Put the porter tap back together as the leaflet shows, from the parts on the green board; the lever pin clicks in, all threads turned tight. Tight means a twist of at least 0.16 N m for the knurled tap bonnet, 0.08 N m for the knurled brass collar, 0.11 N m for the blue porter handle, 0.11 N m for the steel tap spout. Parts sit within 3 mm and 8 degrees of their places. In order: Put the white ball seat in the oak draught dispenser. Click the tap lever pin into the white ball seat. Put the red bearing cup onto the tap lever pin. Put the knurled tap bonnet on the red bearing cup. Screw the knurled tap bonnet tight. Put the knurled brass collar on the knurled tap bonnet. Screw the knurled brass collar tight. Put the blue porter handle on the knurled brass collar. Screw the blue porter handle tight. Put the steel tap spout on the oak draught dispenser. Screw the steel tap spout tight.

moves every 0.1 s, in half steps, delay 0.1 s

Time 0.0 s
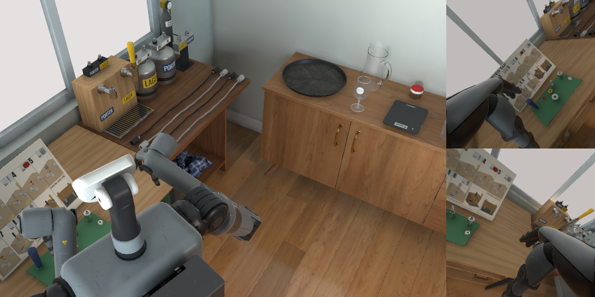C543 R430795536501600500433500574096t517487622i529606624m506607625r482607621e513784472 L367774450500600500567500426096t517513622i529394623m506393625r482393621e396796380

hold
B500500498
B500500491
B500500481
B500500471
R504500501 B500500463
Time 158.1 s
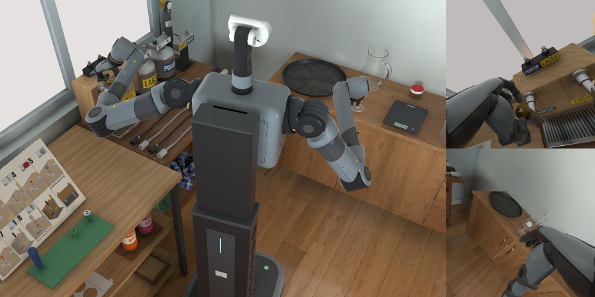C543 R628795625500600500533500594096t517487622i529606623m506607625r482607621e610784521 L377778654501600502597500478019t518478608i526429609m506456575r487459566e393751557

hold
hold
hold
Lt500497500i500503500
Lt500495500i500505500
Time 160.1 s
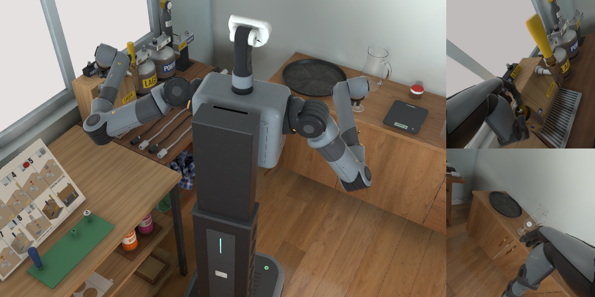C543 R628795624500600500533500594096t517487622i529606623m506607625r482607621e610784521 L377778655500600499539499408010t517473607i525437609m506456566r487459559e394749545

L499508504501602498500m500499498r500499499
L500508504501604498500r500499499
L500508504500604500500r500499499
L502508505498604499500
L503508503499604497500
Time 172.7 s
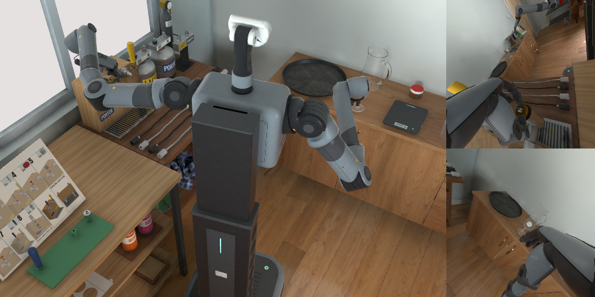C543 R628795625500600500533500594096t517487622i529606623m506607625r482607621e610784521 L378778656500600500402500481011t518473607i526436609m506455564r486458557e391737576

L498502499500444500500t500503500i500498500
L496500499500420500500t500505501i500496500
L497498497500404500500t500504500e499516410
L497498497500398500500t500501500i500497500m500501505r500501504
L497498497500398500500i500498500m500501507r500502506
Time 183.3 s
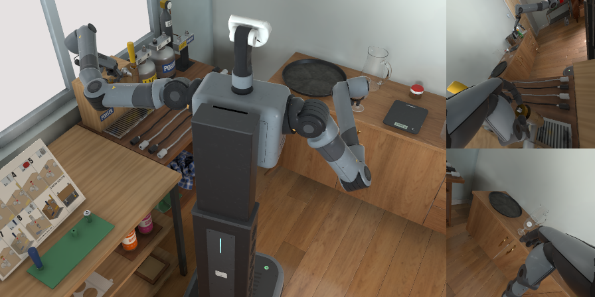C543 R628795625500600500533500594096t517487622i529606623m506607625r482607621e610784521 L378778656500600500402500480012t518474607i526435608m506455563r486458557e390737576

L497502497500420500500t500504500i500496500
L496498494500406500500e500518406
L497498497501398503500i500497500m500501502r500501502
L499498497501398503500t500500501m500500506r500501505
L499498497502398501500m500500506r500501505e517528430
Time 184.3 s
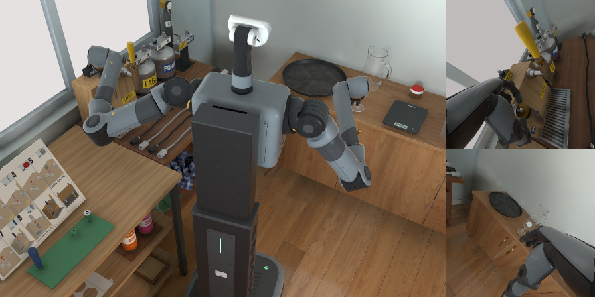C543 R628795625501600500533500594096t517487622i529606623m506607625r482607621e610784521 L377778654500600500535500406019t518478608i526430609m506456573r487460566e395750544

L503502499499398502500
L503500499499400502500e485486565
L501500498499412502500e484476567
L501500498497430503500
L501498498497460501500
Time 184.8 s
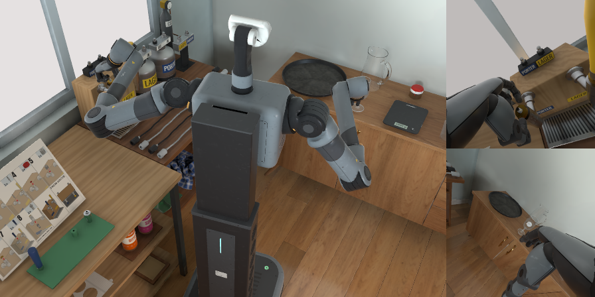C543 R628795625501600500533500594096t517487622i529606623m506607625r482607621e610784521 L377779654501600501596500471019t517478608i526430609m506456575r487460566e393750556

L500498500497486501500
hold
hold
Lt500497500i500502501
Lt500495500i499504501
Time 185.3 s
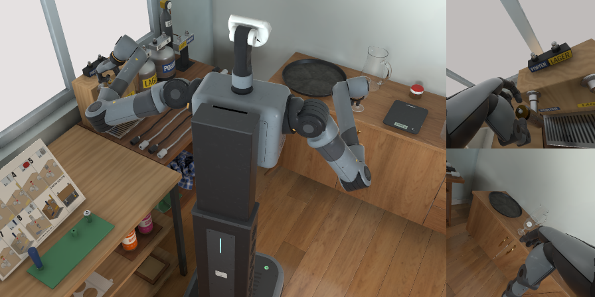C543 R628795625501600500533500594096t517487622i529606623m506607625r482607621e610784521 L377778654500600500599500489019t517478608i526430609m506456575r487460566e392749562

Li499505500
Lt500499500i499506500
Lt500502500i499506500
Li500501499
Lt501498498i500501498m500500499
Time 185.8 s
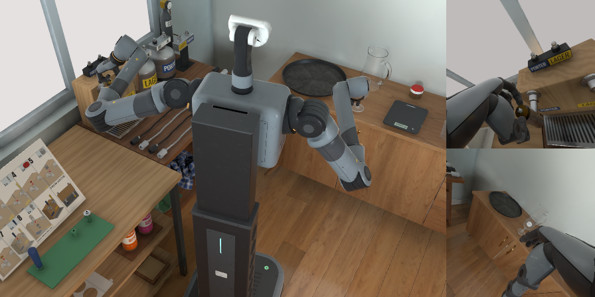C543 R628795625500600500533500594096t517487622i529606623m506607625r482607621e610784521 L377778654500600500599500489013t517476608i525437610m506456575r487460566e392749562

Lt501493498i500503498m500500497r500500497
L501500498500504500500t501492498i500505498
L500502500500528500500t501494498m500500497r500500497
L497504501500556500500t501493498i500507497m500500497r500500497
L497506501501580498500m500500497r500500497e505496434
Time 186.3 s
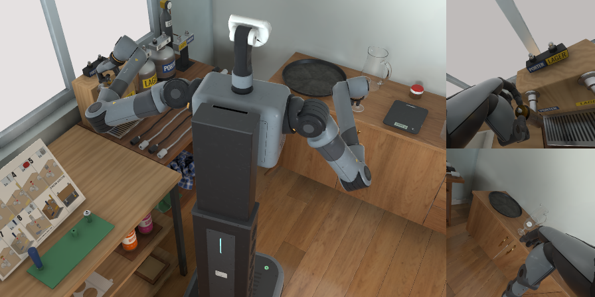C543 R628795625500600500533500594096t517487622i529606623m506607625r482607621e610784521 L377779654500600500598500480010t517473607i525437608m506456571r487460563e392749560

L497508501501596498500m500500497r500500497
L499508502500602500500m500500497r500500497
L499508504500602500500
L499508504501602498500t501495498m500500497r500499498
L499508504501602498500
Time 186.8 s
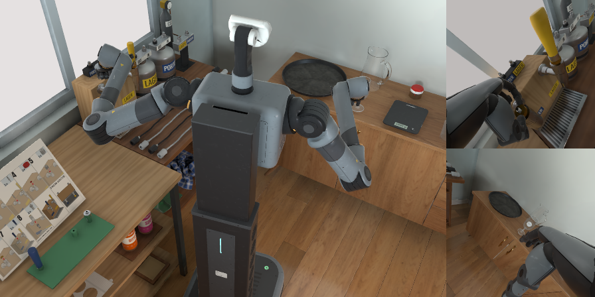C543 R628795624500600500533500594096t517487622i529606623m506607625r482607621e610784521 L377779655500600499548500412010t517473607i525437608m506456567r487460559e394748544

L499508504501604498500
L499508504499604497500m500499498r500499499
L500508504498602499500
L502508505500604500500
L503508503499604497500
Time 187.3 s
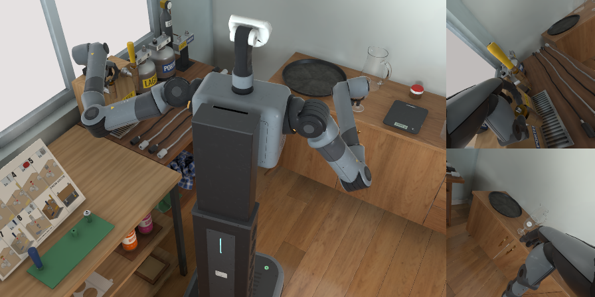C543 R628795624500600500533500594096t517487622i529606623m506607625r482607621e610784521 L378779655499600500455499411010t517473607i525437608m506455563r487458557e392745552

L503508503499602497500
L503506503499588497500
L503506503498570499500
L501506503500540500500
L500506500500514500500
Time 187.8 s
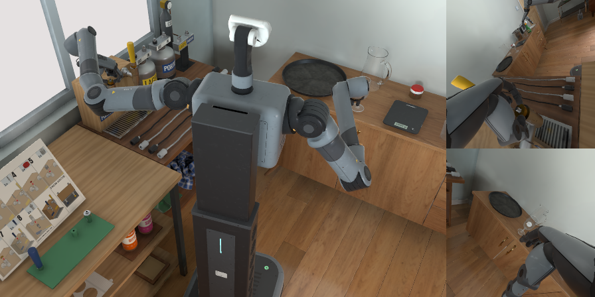C543 R628795625500600500533500594096t517487622i529606623m506607625r482607621e610784521 L378779656500600500403500475011t517473607i525437608m506455563r487458557e391740575

L500506500
hold
Lt501496499i500506498
L499502502t500499500i500502500
L499500502t500501500i500499500
Lt500502500i500499500e498492499
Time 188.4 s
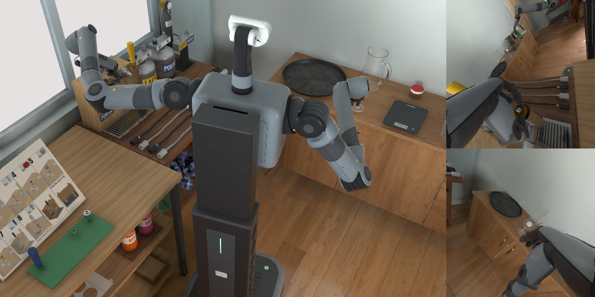C543 R628795624500600500533500594096t517487622i529606623m506607625r482607621e610784521 L378779656500600501402500481011t517473607i525436609m506455563r487458557e391739576

L502502501498496499500t500502500i500498500
L500500500498472499500t500503500i500498500
L498500499500444500500t500505501i501496500
L498500499499420502500t500504500
L497498497499404502500t500501500i500497500m500501503r500501503
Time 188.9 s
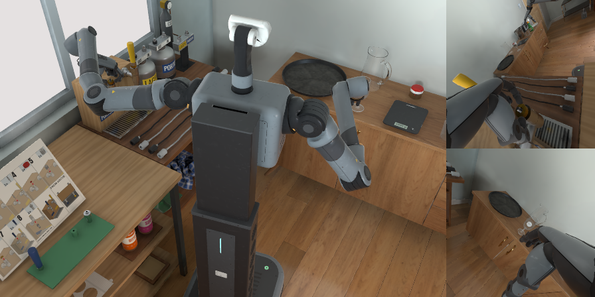C543 R628795625500600500533500594096t517487622i529606623m506607625r482607621e610784521 L378779656500600500408500461017t517477607i526433609m506455563r487458557e390740570

L497498497502398501500m500502507r500501505e507518407
L497498497502398501500m500502507r500502506
L497498497502398501500m500500507r500501506e515518429
L499500497502398501500m500499505e519530447
L501500498502398501500r500500503
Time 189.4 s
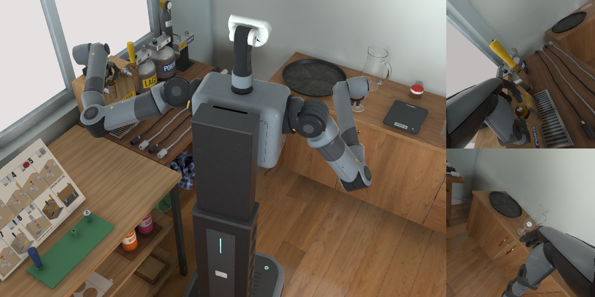C543 R628795625501600500533500594096t517487622i529606623m506607625r482607621e610784521 L377779655500600499478499402018t517478607i526430609m506457571r487460564e392745548

L501500498502398501500m500500502
L501500496499398502500
L501500496499398502500
L503500499499396502500
L503500499499398502500e485488565
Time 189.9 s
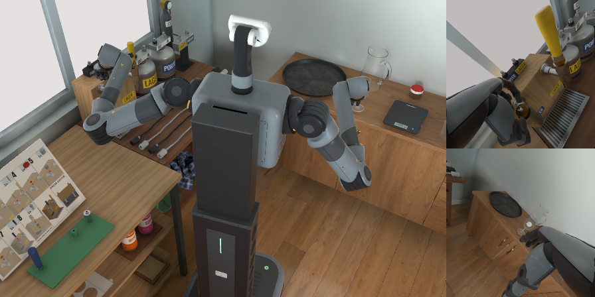C543 R628795625501600500533500594096t517487622i529606623m506607625r482607621e610784521 L377778654501600500568499426018t517478607i526430609m506456575r487460566e394749546

L501500498499412502500
L501500498497430501500e491488559
L501498498497460501500
L500498500
hold
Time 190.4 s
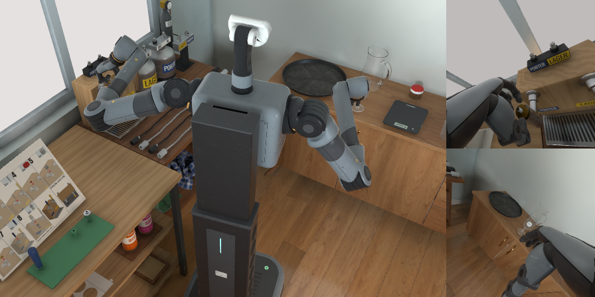C543 R628795625501600500533500594096t517487622i529606623m506607625r482607621e610784521 L378778654500600501599500488018t517478607i526430609m506456575r487460566e392747561

hold
Lt500495500i499505500
hold
Li499505500
Li499505500
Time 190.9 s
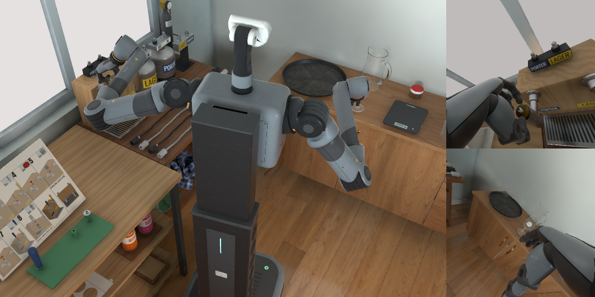C543 R628795625500600500533500594096t517487622i529606623m506607625r482607621e610784521 L378778654500600500599500489013t517475608i526434609m506456575r487460566e392747561

Lt501503500i500505500
Lt501502500i500501500
Lt501498499i500502499m500500499r500500499
Lt501494498i500504497m500500497r500500497
L500502500500514500500t500496499i500503498
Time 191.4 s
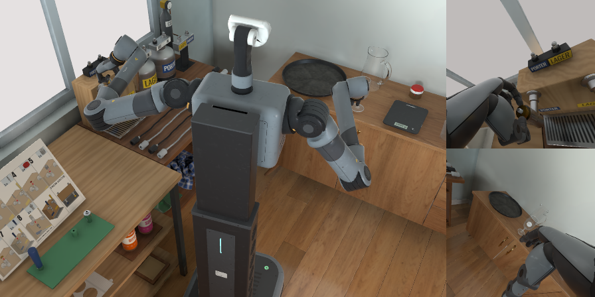C543 R627795625501600500533500594096t517487622i529606623m506607625r482607621e610784521 L377778654500600500599500489012t518475608i525437609m506456575r487460566e392747561

L500504500500542500500t500496499i500505498m500500497r500500497
L497506501500568500500t500496499m500500497r500500497
L497508501500588500500t500496499i499507498m500500497r500500497e508498431
L497510503500600500500t500495498i499508497m500500497r500500497e510496431
L497510503501604498500m500500497r500500497e509494446
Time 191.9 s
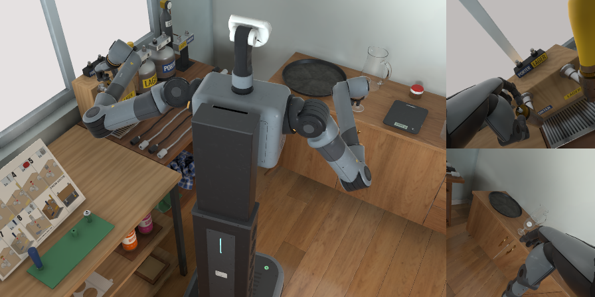C543 R628795624500600500533500594096t517487622i529606623m506607625r482607621e610784521 L377778654500600500584500445010t517473607i525437609m506456570r487460561e393747550

L499510504499602497500m500500497
L499510504500602500500t501495499m500500497r500499498
L499510504500604500500m500500497
L500510504501604498500
L500510504499602497500m500499499r500499499
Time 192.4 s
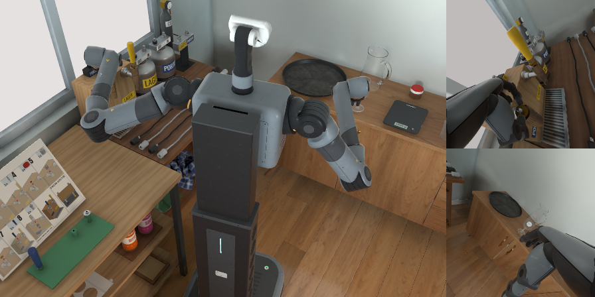C543 R628795624500600500533500594096t517487622i529606623m506607625r482607621e610784521 L377779655499600500501500400010t517472607i525437609m506456565r487459558e393744544

L502510505499604497500
L503510503499604497500
L503510503501604498500
L503508503500596500500
L504508501498580499500
